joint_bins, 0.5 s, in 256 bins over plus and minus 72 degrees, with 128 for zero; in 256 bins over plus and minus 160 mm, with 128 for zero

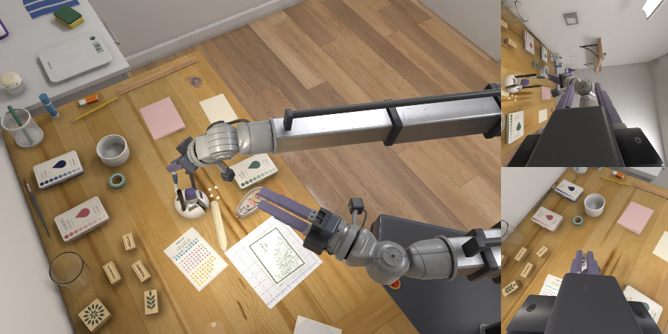R joints -22 211 223 -22 -59 48, 969 115 190, 60 -10 -79, -30 -95 -11, 9. L joints 18 28 31 89 -35 -1, 714 247 377, 96 -29 -1, 0 -2 100, 40. Torso joints 639. Camera 677 580 1047, 10 -51 -86, -97 -23 2

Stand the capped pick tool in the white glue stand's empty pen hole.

125 136 136 119 120 132 0 128 128 128 128 128 128 129 128
